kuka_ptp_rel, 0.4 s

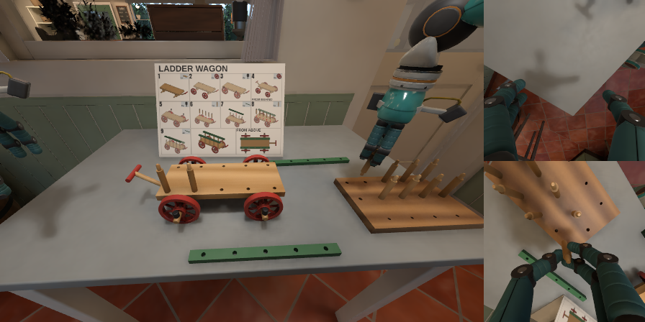R joints 93 67 -106 90 -79 59 79, 492 -319 843, 0 0 -100, -75 66 0, 0, tips 0 -9 145, 12 12 148, -12 2 144. L joints 73 83 -76 102 -88 72 -112, 439 379 882, 1 0 -100, -85 -53 0, 118, tips 0 69 145, 12 -67 147, -12 -67 147. Torso joints 480. Base. Head -3 36. Camera 195 -5 1051, 81 -4 -58, -5 -100 0

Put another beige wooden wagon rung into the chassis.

R: PTP_REL {A1 4.68, A2 -7.39, A3 0.66, A4 5.66, A5 -0.61, A6 2.38, A7 3.56}
L: PTP_REL {A1 -0.13, A2 -0.15, A3 -0.11, A4 -0.06, A5 -0.05, A6 -0.05, A7 0.03}
L: GRIP(118.4)
